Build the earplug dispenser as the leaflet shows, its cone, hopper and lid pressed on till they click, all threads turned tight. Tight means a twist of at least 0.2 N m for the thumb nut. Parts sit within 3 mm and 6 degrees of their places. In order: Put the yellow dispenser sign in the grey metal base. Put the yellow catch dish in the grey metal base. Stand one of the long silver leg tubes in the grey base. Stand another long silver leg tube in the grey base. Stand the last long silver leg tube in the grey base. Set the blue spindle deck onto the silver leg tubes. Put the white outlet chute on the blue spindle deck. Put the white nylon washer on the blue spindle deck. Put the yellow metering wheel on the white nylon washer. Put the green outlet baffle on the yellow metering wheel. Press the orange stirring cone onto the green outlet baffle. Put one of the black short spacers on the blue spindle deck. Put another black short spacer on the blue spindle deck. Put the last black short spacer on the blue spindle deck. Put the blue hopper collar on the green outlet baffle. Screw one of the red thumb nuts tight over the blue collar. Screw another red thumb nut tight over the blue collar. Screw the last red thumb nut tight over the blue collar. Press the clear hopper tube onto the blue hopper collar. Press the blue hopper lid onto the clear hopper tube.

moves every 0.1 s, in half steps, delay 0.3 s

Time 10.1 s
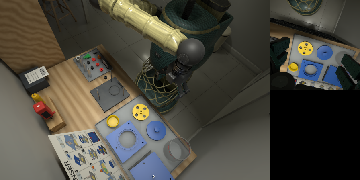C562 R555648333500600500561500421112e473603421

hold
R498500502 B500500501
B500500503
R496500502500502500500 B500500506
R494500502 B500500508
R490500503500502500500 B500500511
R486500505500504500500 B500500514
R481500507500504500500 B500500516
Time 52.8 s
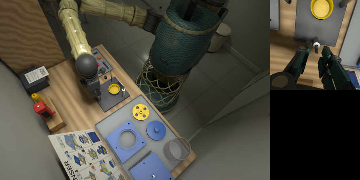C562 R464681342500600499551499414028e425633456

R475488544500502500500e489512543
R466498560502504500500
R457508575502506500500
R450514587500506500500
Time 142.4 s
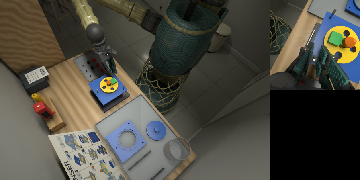C562 R484683375531590470431500428017e423640505

R502500500500500502509
hold
hold
hold
hold
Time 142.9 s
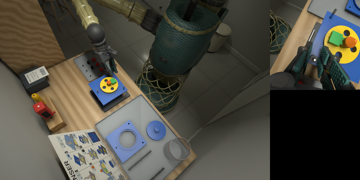C562 R484683375530591470431499428026e423639505

R500484498
R500468498
R502462500
R500464502502498500500
R492472505504490502500
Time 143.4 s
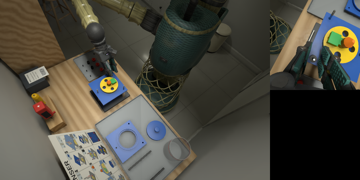C562 R484680375530591470431499428026e423638505

R481486511504478504518
R469500520505466508500
R456512529507454513500
R447524536509440517500
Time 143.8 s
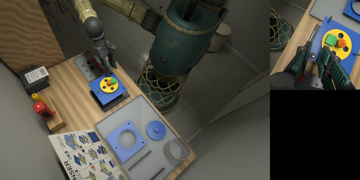C562 R482674377531592475437500422027e424637504

R437538542509430521500
R431550545506426523500
R429558545504426524500e493532512
R431564545500426524500e494540524
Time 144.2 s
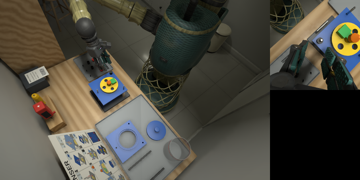C562 R470679384527596492476499403044e423640504

R433568543496426524500
R441564538494436522500
R452558531495448518500
R464548522495460512500
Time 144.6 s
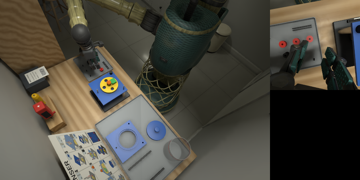C562 R455693394511599503531499405044e422648510

R475536516495472508500
R487520509498484506500
hold
hold
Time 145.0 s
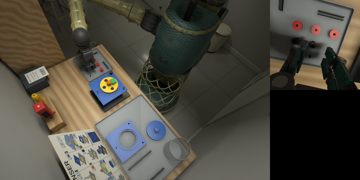C562 R446703400501600500559499420044e423655518

hold
R500508500500502500484
R500518500
R500522500
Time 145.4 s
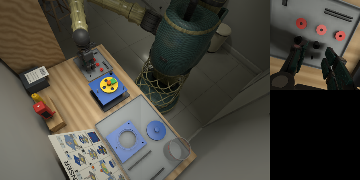C562 R446704400500600500561500421044e423655518

R502522498
R502518498
R500514500
hold
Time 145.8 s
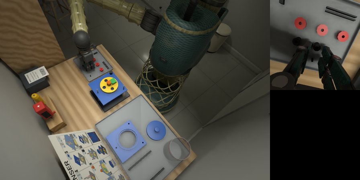C562 R446709400500600500561500421028e423656518

hold
R502498498500500500472
hold
hold
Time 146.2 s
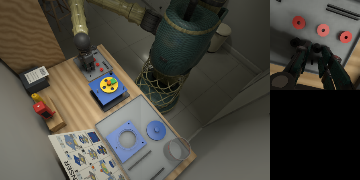C562 R445711400500600500561500421028e423657518

hold
hold
hold
R502480500
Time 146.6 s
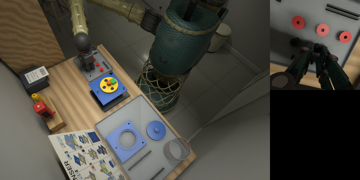C562 R446711400500600500561500421017e423656518

R504460498500498500500
R519444483500494500500
R539434465500490500500
R556424446500486500500e491454431
R567420437500482500500
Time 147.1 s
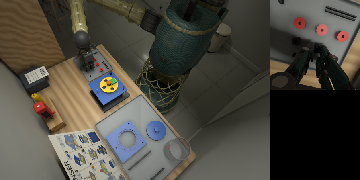C562 R446705400500600500562500421017e423653517

R569420435500480500500
R571422435500482500500
R571426435500482500500
R571434435500480500500
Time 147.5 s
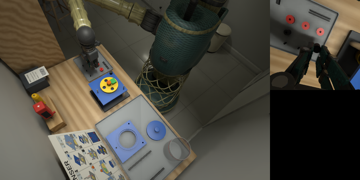C562 R459688388500600500571500429017e422641499

R569444435498480498500
R571458435498482498500e516462413
R571476435500482500500e516472409
R569492433500480500500
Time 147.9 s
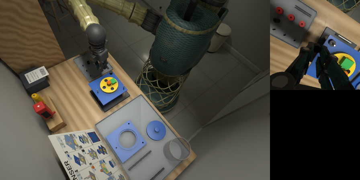C562 R474673373500600500580501440017e425628480

R569504435498480500500
R569512437498482500500
R560518446498484498500
R545522457498488498500
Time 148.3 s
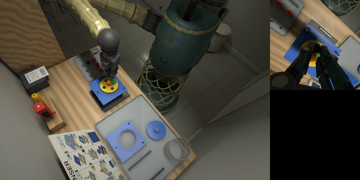C562 R490668359500600501588500453017e429622459

R522520477498494500500
R506518494
hold
hold
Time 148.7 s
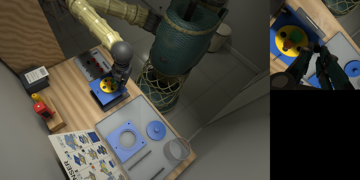C562 R501672348500600500593500462017e432621447

R500500500
hold
hold
R500504500
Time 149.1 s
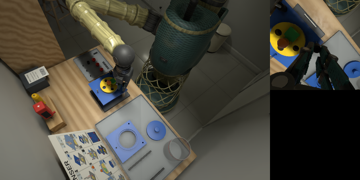C562 R501674348500600499593500462017e432621447

R502508498
R502510498502500498500
R500512500
R500512500500500500500
R502512500
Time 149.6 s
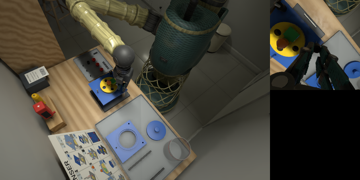C562 R502675347500600500593500462017e432622446

R502510500
R500510500
R500510500
R500508500
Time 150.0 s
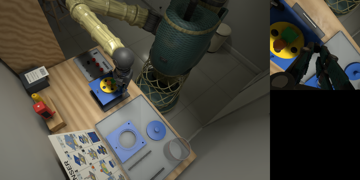C562 R502678348501600500593499462017e431623446

R500506500
hold
R502500498
R504500498
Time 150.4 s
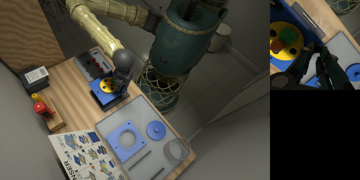C562 R501680347501600500593499462017e431624446

R504502500
R502502502
R500500502
R500500500
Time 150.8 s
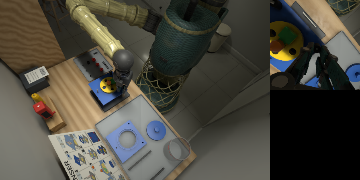C562 R501680347500600500593500462017e431624446

R500502498
R500506498
R500508500
R502510500
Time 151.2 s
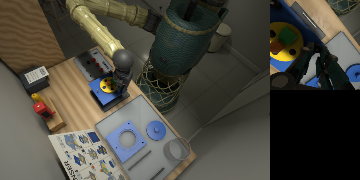C562 R501681348501600500593499462017e431624446

R502510500
R500512500
R500512500
R500510500
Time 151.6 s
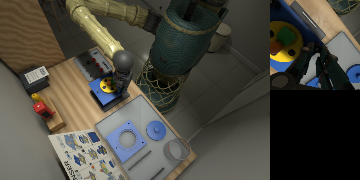C562 R501683348501600500593499462017e431625446

hold
hold
R500500498500500500510
R500500498500500500509
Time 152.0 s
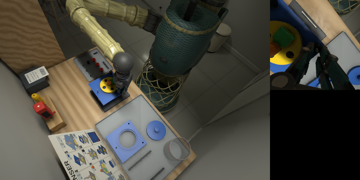C562 R501685348501600500593499462017e430626445

R502500500
hold
hold
hold
